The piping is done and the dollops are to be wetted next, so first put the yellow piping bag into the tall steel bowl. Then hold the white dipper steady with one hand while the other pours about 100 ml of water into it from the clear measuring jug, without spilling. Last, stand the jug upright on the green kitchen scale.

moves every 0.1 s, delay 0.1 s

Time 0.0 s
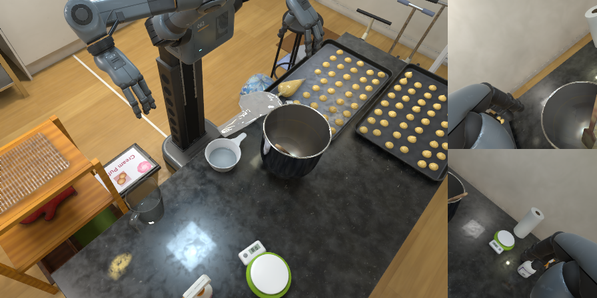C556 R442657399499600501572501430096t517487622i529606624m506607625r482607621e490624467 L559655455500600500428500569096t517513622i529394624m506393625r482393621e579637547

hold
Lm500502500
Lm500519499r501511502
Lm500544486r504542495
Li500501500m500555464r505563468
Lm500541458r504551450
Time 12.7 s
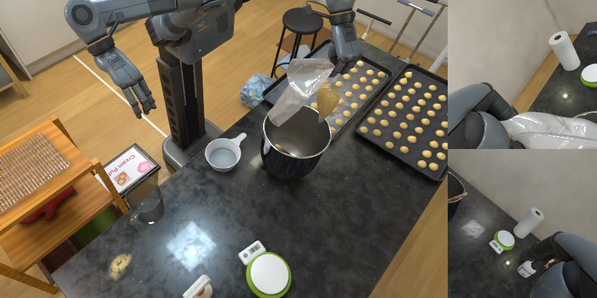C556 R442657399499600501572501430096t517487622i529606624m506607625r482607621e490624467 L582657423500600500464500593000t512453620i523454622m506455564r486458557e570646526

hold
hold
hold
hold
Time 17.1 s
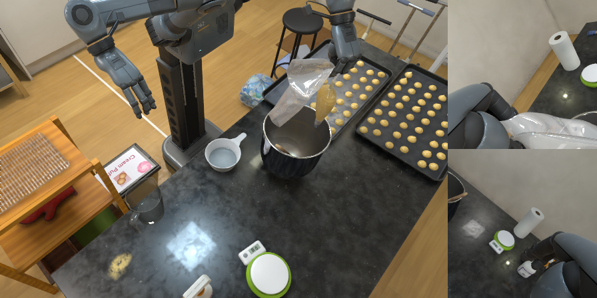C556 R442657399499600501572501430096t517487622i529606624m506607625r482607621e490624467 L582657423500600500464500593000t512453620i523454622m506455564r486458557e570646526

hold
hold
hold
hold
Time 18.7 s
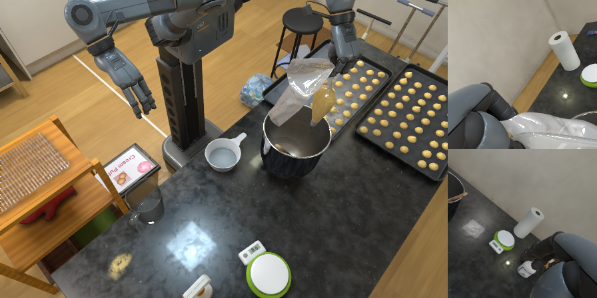C556 R442657399499600501572501430096t517487622i529606624m506607625r482607621e490624467 L582657423500600500464500593000t512453620i523454622m506455564r486458557e570646526

hold
hold
hold
hold
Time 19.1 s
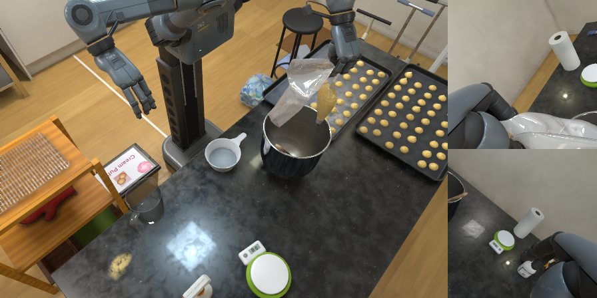C556 R442657399499600501572501430096t517487622i529606624m506607625r482607621e490624467 L582657423500600500464500593000t512453620i523454622m506455564r486458557e570646526

hold
hold
hold
hold
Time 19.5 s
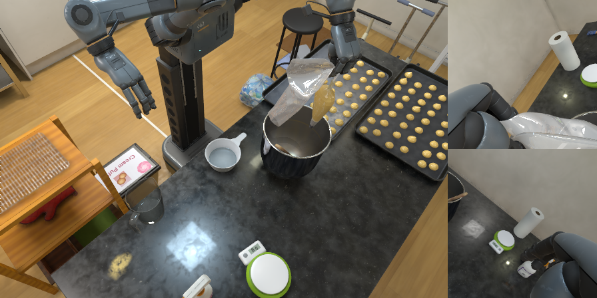C556 R442657399499600501572501430096t517487622i529606624m506607625r482607621e490624467 L582657423500600500464500593000t512453620i523454622m506455564r486458557e570646526

hold
hold
hold
hold
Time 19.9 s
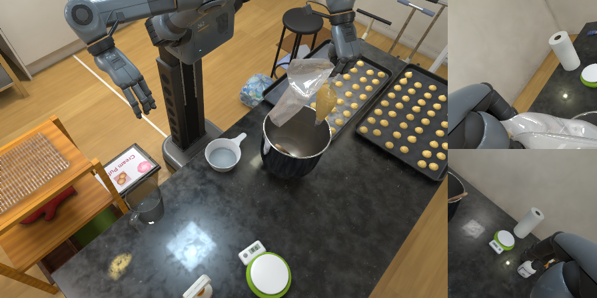C556 R442657399499600501572501430096t517487622i529606624m506607625r482607621e490624467 L582657423500600500464500593000t512453620i523454622m506455564r486458557e570646526

hold
hold
hold
L500502500
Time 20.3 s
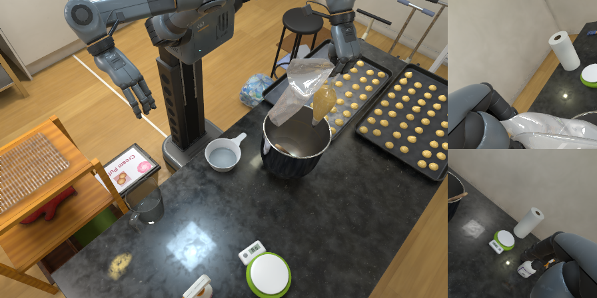C556 R442657399499600501572501430096t517487622i529606624m506607625r482607621e490624467 L582657423500600500464500593000t512453620i523454622m506455564r486458557e570646526

L500507499
L501515497
L501522495
L501529495
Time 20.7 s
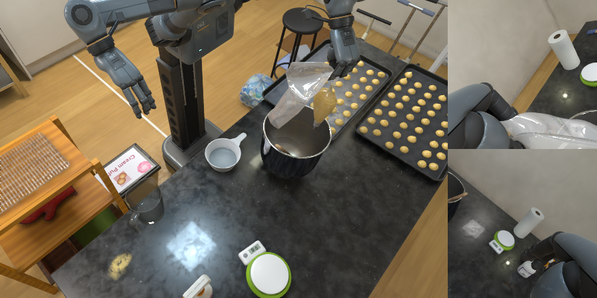C556 R442657399499600501572501430096t517487622i529606624m506607625r482607621e490624467 L582662422500600500464500593000t512453620i523454622m506455564r486458557e572649526

L502532494
L500535495
L498535496
L496536497
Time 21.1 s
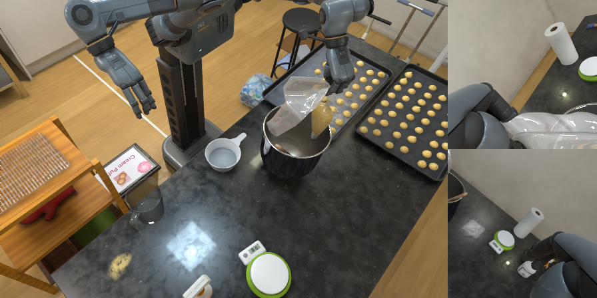C556 R442657399499600501572501430096t517487622i529606624m506607625r482607621e490624467 L582677419500600500464500593000t512453620i523455621m506455564r486458557e576656527

L495536497
L495538498
L495537498
L495535498
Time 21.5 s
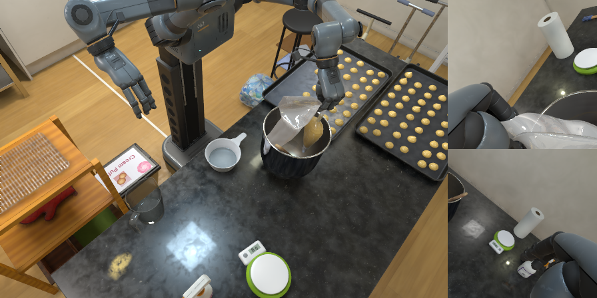C556 R442657399499600501572501430096t517487622i529606624m506607625r482607621e490624467 L580694418500600500464500593000t512453620i523455621m506455563r486458557e580662528

L495532498
L494529498
L494526498
L494524499
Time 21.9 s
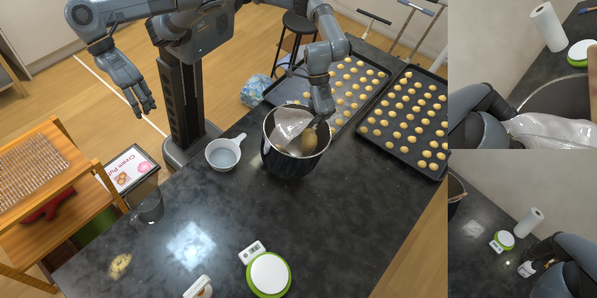C556 R442657399499600501572501430096t517487622i529606624m506607625r482607621e490624467 L578708417500600500464500593000t512453620i523455621m506455563r486458557e581668527

L494522499
L495522499
L495522499
L495520499
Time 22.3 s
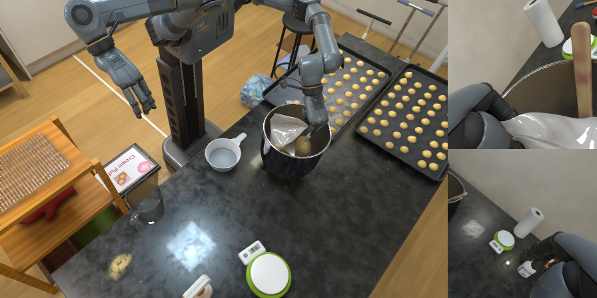C556 R442657399499600501572501430096t517487622i529606624m506607625r482607621e490624467 L576718416500600500464500593000t512452620i523455621m506455563r486458557e581672527

L496519500
L497513499
L498509500t507487495i499512493r500499499
L499505500t506494499i499505498
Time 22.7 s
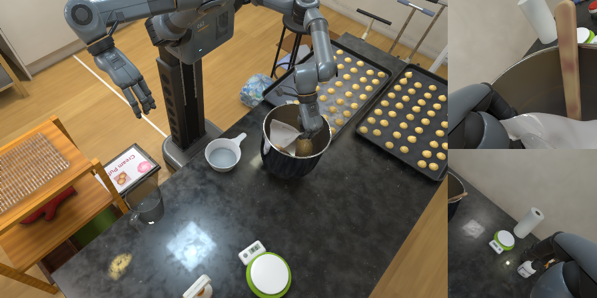C556 R442657399499600500572501430096t517487622i529606624m506607625r482607621e490624467 L574725416500600500464500593000t512452620i523455621m506455563r486458557e581674526

Lt506498500i500502499
hold
Lt506497499
hold
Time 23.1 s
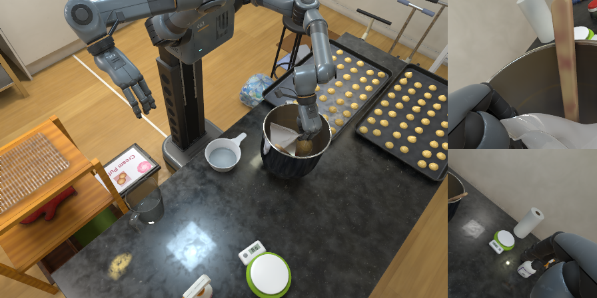C556 R442657399499600500572501430096t517487622i529606624m506607625r482607621e490624467 L574726416500600500464500593000t512453621i523455621m506455563r486457556e580675526

hold
hold
Lt505500500i500499500m500500501r500501501
Lt503512502i501487503m500501505r500501505
Lt504525503i502475504m500500506r500503509
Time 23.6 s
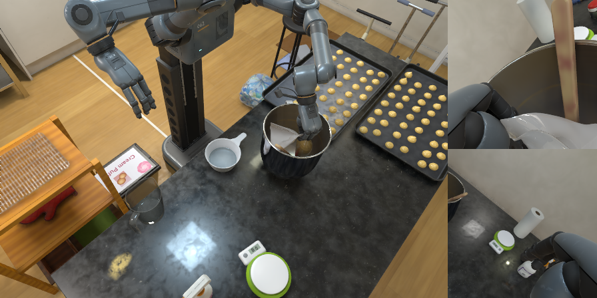C556 R442657399499600500572501430096t517487622i529606624m506607625r482607621e490624467 L574726416500600500464500593000t512453620i523454621m506455564r486457557e580675526

Lt504527503i503472504m500501508r500501507
Lt503521502m500500507r500501505
Lt501509500r500500503
Lt501504500
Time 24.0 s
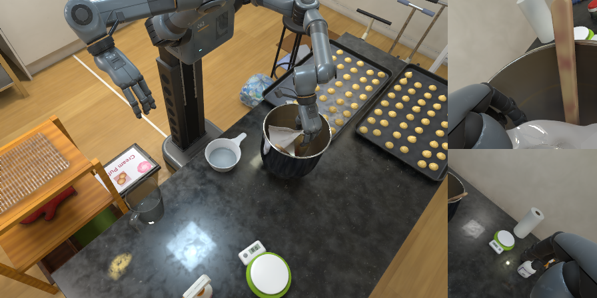C556 R442657399499600500572501430096t517487622i529606624m506607625r482607621e490624467 L574726416500600500464500593023t516481624i526427625m506456573r487459565e580675526

hold
hold
hold
L500497500t500499500
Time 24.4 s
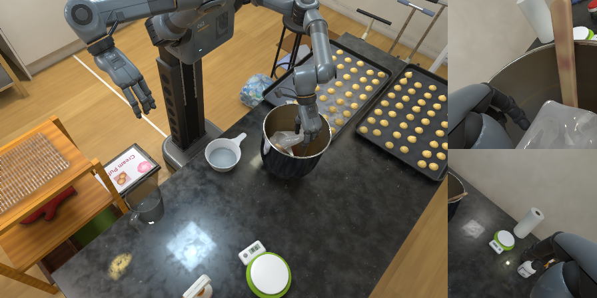C556 R442657399499600500572501430096t517487622i529606624m506607625r482607621e490624467 L574726416500600500464500593026t517483623i526426625m506456575r487459567e580675526

L500493501t500498500
L499487502
L499479502
L498470502
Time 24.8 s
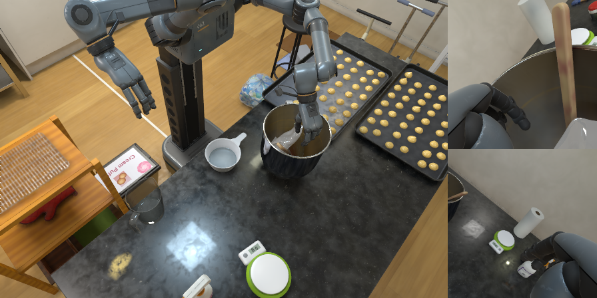C556 R442657399499600501572501430096t517487622i529606624m506607625r482607621e490624467 L574722416500600500464500593024t517482623i526426625m506456575r487459567e581672526

L498464502
L496461503
L494460504500499501500
L489466508499497502500
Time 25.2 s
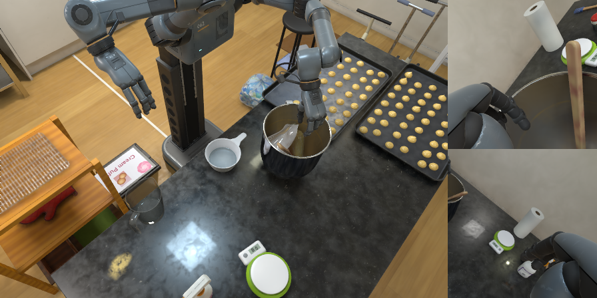C556 R442657399499600501572501430096t517487622i529606624m506607625r482607621e490624467 L573706417500600500464500593024t517481623i526426625m506456575r487459567e580665527

L483472513498495503500t500501500
L476480518498493505500i500499500
L469488522497491507500
L463495525496489508500t500503500i500497500
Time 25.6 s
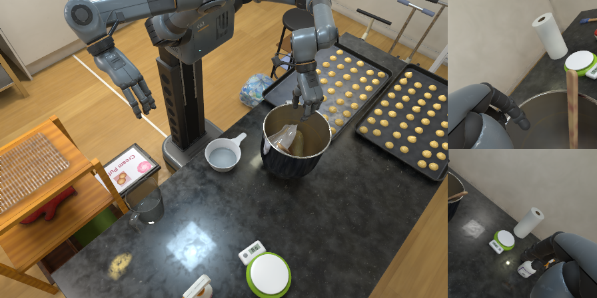C556 R442657399499600501572501430096t517487622i529606624m506607625r482607621e490624467 L564695423494600496456501590025t517482623i526425625m506456575r487459567e582659533

L460500526496488508500t500501500i500499500
L460503526496489507500t500505500i501495500
L460506525496490507500t500501500i500500499
L461508524495490507500t500505500i501496500
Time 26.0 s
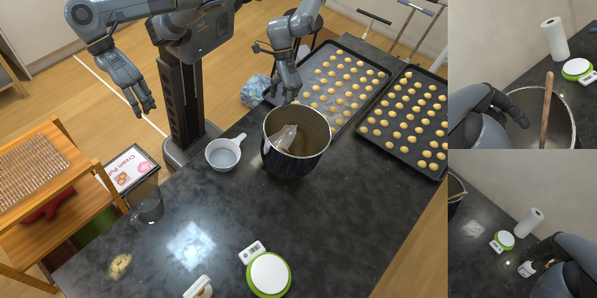C556 R442657399499600501572501430096t517487622i529606624m506607625r482607621e490624467 L546696434484598487441501581030t517485623i526422625m506456575r487459567e584656538

L462509523496491506500
L467508520496492505500
L472508516497494505500
L479506512498496504500e497495498
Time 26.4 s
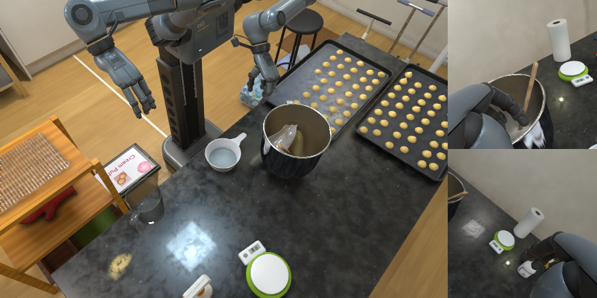C556 R442657399499600501572501430096t517487622i529606624m506607625r482607621e490624467 L530699444478595478431501573034t517489623i527419625m506456575r487459567e584655538

L487503508499497502500
L494501504
L498501501
L500501500500500500500
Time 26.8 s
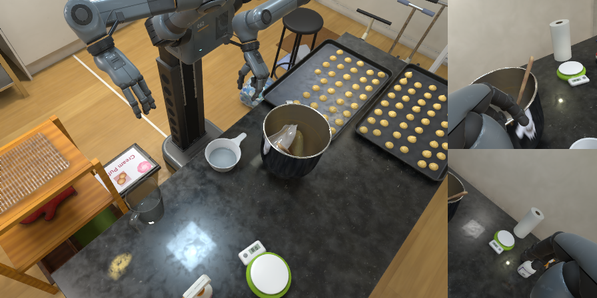C556 R442657399499600500572501430096t517487622i529606624m506607625r482607621e490624467 L525700446476594476429500570035t517489623i527419625m506456575r487459567e583653537

L500500500
hold
Rt507504501i500503499m500501500
Rt537526501i501512494m500509498r500504499
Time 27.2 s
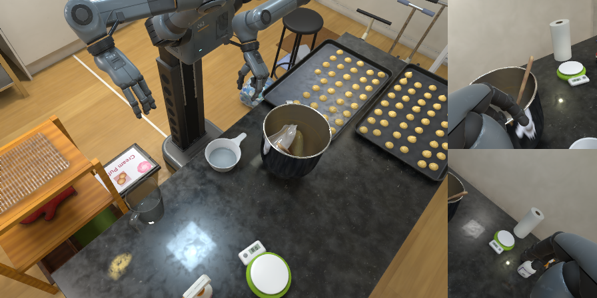C556 R442657399499600500572501430096t517487622i529606623m506607625r482607621e490624467 L525700446476594475429500570035t517489623i527419625m506456575r487459567e583653537

Rt558556488i503527483m500525493r499513495
Rt550581468i504531476m500533487r497527485
Rt511588454i503524481m500530484r497530480
Rt483564463m500521484
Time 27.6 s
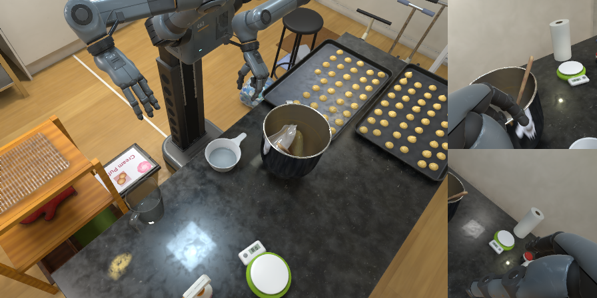C556 R442657399499600500572501430065t582554603i532633608m506637615r480627612e490624467 L525700446476594476429500570035t517489623i527419625m506456575r487459567e583653537

Rt481531482i501505494m500509491r499510491
Rt488509496i500500499m500502497
Rt498501500i498482510m500489508r500496503
Rt502498502i496460511m500465515r502477513
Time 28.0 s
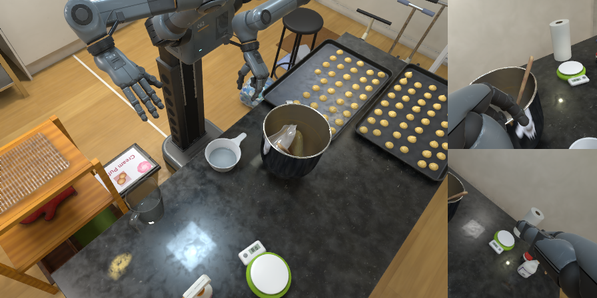C556 R442657399499600500572501430027t563600576i533637603m506649604r478642599e490624467 L525700446476594476429500570035t517489623i527419625m506456575r487459567e583653537

Rt503496503i495449501m500449509r504454513
Rt501497503i497463493m500450498r504452504
Rt501497502r503464495
Rt502498501i500494497
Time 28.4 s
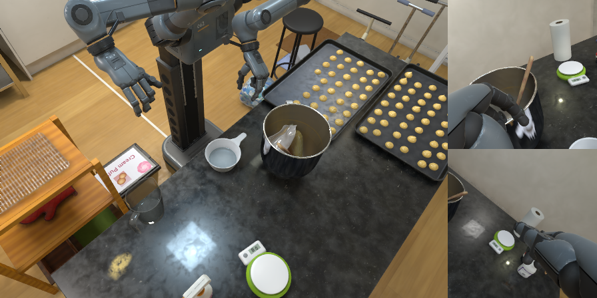C556 R442657399499600500572501430000t565597579i527584607m506592614r483592612e490624467 L525700446476594476429500570035t517489623i527419625m506456575r487459567e583653537

Rm500496498r501492497
Rt501499500i500499499r500496497
R495499492498500504500e496496501
R486497479496501510500r500499499e492494499
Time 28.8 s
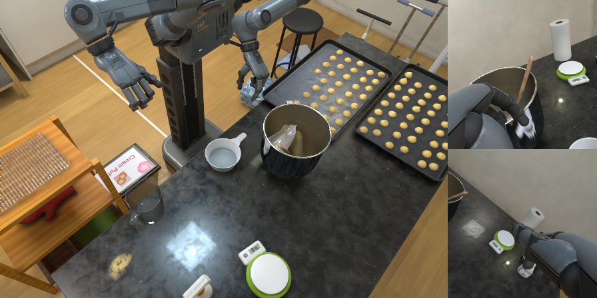C556 R442657399498600500572501430000t567595579i527581605m506585611r484579606e489623467 L525700446476594476429500570035t517489623i527419625m506456575r487459567e583653537

R481496471494502514500e494499492
R480496468493502515500e497506486
R479494466493502516500e498509483
R478492464492502518500e500515478
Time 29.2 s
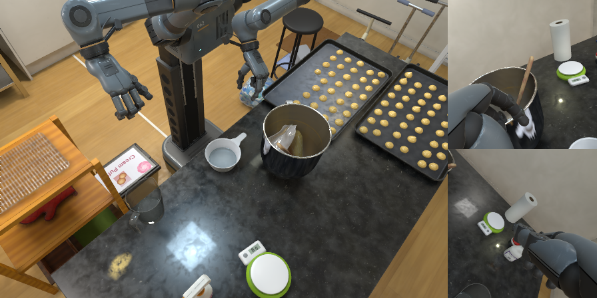C556 R433655386478597492569510428000t567595579i527581605m506585611r484579606e487624461 L525701446476594475429500570035t517489623i527419625m506456575r487459567e583653537

R477491464492501519500e500517477
R478491464492501518500
R477489463492501519500
R476487462491501521500
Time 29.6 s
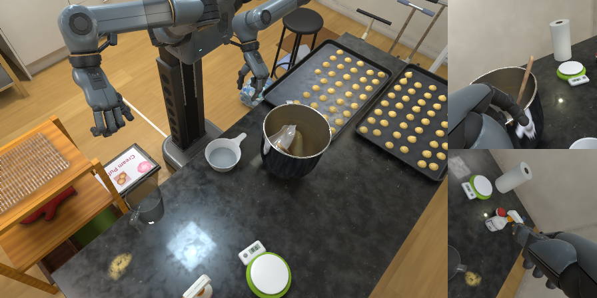C556 R422651369452586483563520425000t567595579i527581605m506585611r484579606e485631452 L525700446476594475429500570035t517489623i527419625m506456575r487459567e583653537

R476485460491501522500
R476483458491500524500
R477481456490500525500
R477480456490500527500
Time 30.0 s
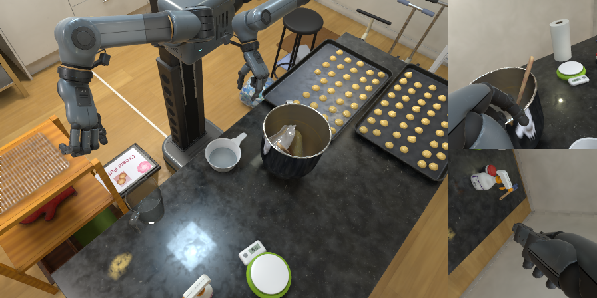C556 R410643351427563475554531422000t567595579i527581605m506585611r484579606e481638442 L525700446476594475429500570035t517489623i527419625m506456575r487459567e583653537

R479479456490499528500
R481478456490499529500
R484477456489499531500
R487477456489498534500
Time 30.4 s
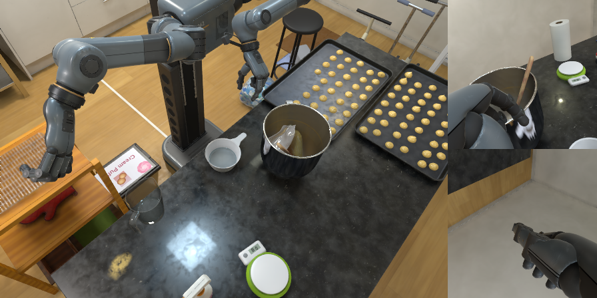C556 R400632332408524468539540417000t567595579i527581605m506585611r484579606e475647433 L525700446476594475429500570035t517489623i527419625m506456575r487459567e583653537

R490478458490498536500
R493480460490498537500
R498483464490497539500
R502487467490497542500
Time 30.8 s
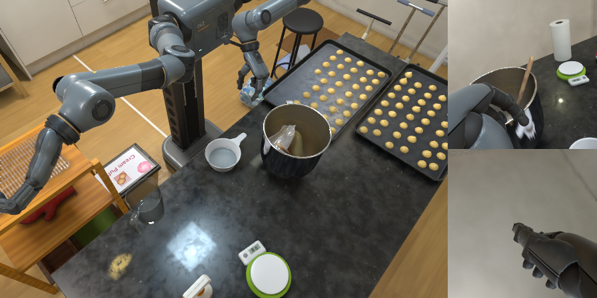C556 R396621314411469466519543412000t567595579i527581605m506585611r484579606e465659426 L525700446476594475429500570035t517489623i527419625m506456575r487459567e583653537

R506492473490498541500
R508498481491499538500
R510503486492499536500
R513509491493498538500
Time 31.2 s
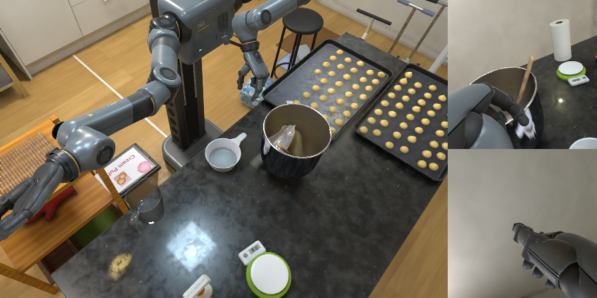C556 R400617304445422472497536407000t567595579i527581605m506585611r484579606e450676421 L525701446476594475429500570035t517489623i527419625m506456575r487459567e583653537

R515514497492497540500
R518520503492496542500
R520523509492496542500
R522527513492496540500
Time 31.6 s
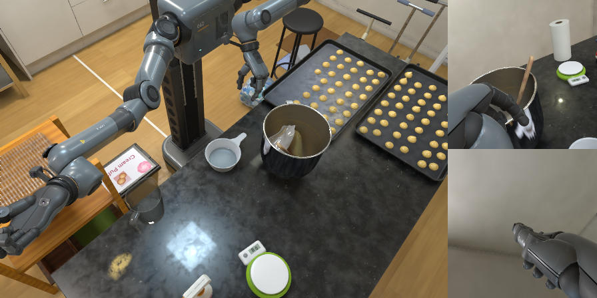C556 R409623304500402480485519403000t567595579i527581605m506585611r484579606e434686422 L525700446476594476429500570035t517489623i527419625m506456575r487459567e583653537

R521529517492495538500
R521531521493494536500
R521532524493493535500
R522534524493492533500
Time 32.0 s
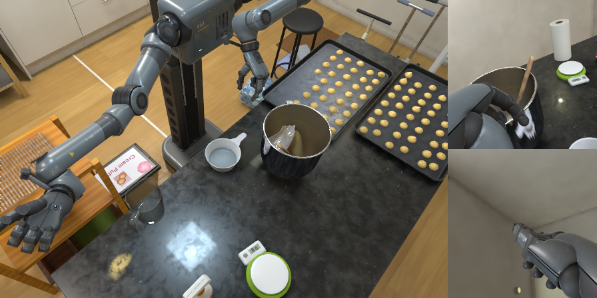C556 R420637312554416492488501401000t567595579i527581605m506585611r484579606e425692425 L525700446476594476429500570035t517489623i527419625m506456575r487459567e583653537

R520533524494492530500
R518533523495491527500
R517532523496491524500
R515532524496491523500
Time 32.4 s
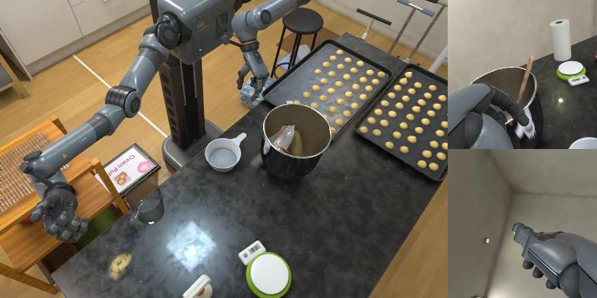C556 R430653322584446507503492400000t567595579i527581605m506585611r484579606e419695428 L525700446476594476429500570035t517489623i527419625m506456575r487459567e583653537

R515534524497489523500
R512531524497489520500
R510529522498490518500
R509529522499490517500
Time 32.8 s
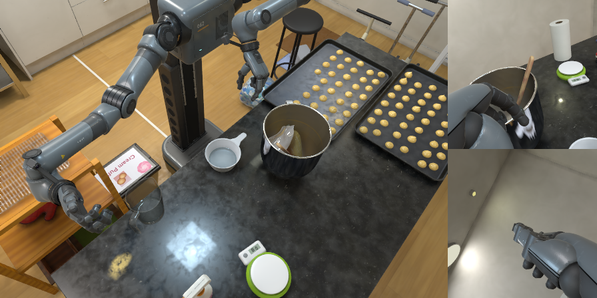C556 R436668332594475522520493402000t567595579i527581605m506585611r484579606e416698430 L525700446476594476429500570035t517489623i527419625m506456575r487459567e583653537

R508529522499490516500
R507527520499490514500e492502505
R505521517500492512500
R502512510500495507500
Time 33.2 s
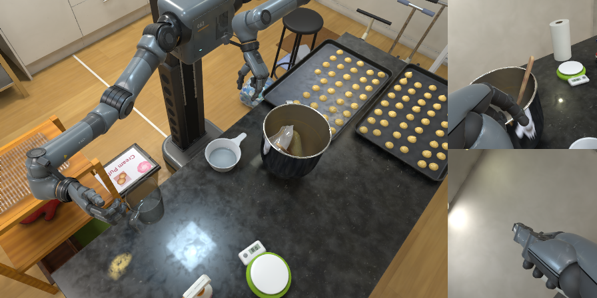C556 R439681342593496535535499406000t567595579i527581605m506585611r484579606e412700432 L525701446476594476429500570035t517489623i527419625m506456575r487459567e583653537

R501504504
hold
hold
hold
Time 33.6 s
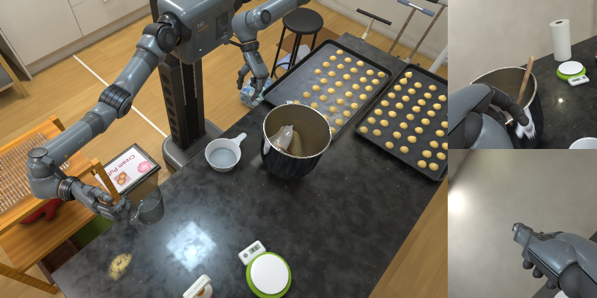C556 R439683344592500538538500408000t567595579i527581605m506585611r484579606e412700432 L525700446476594476429500570035t517489623i527419625m506456575r487459567e583653537

R500502500 L500503501
R500507500e501506499 L500507501e500508500
R500513500e500513499 L500513500e500514500
R500517500e500518500 L500518499e500519500
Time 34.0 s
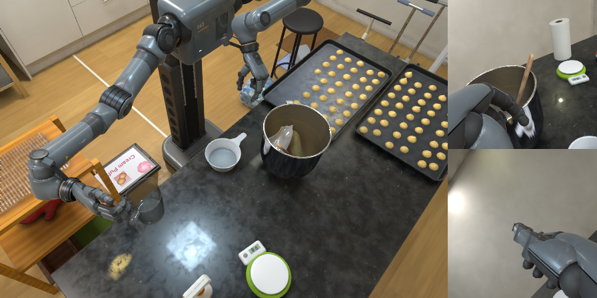C556 R439687344592500538538500408000t567595579i527581605m506585611r484579606e412703432 L525704447476594476429500570035t517489623i527419625m506456575r487459567e583656537

R500521500e500520500 L500521500e500521500
R500524500e500521500 L500524500e501522500
R500523500e500521500 L500524500e500521500
R500522501e500521500 L500523501e500521500
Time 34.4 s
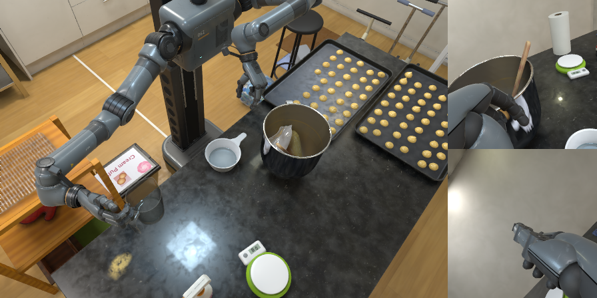C556 R439697344592500538538500408000t567595579i527581605m506585611r484579606e412712432 L525714446476594476429500570035t517489623i527419625m506456575r487459567e583666537

R500518501e500519500 L500518501e500519500
R500516500e500517500 L500515500e500517500
R500518500e500518499 L500517500e500518500
R500519500e500519500 L500519500e500519500
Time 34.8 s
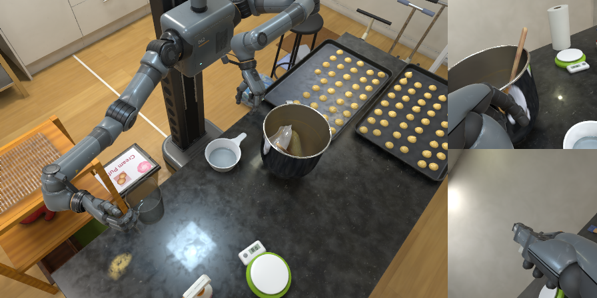C556 R439705344592500538538500408000t567595579i527581605m506585611r484579606e412721432 L525722446476594475429500570035t517489623i527419625m506456575r487459567e583674537

R500519500e500519500 L500520500e500520500
R500518500e500519500 L501519500e500520501
R500519501e500520500 L501519501e500520501
R500518501e500519500 L500518501e500519500
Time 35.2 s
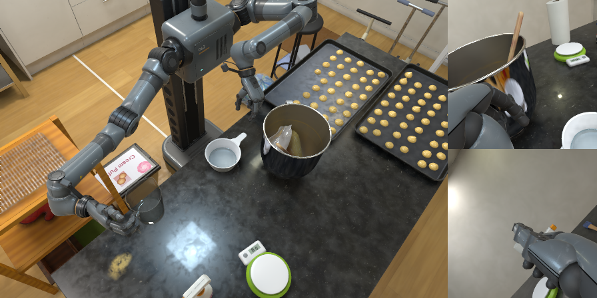C556 R439714344592500538538500408000t567595579i527581605m506585611r484579606e412729432 L525731446476594476429500570035t517489623i527419625m506456575r487459567e583683537

R500519501e500519500 L500519500e500519500
R500518500e500518500 L500518500e500518500
R500518500e500518500 L500518500e500518500
R500517500e500517500 L500517500e500517500
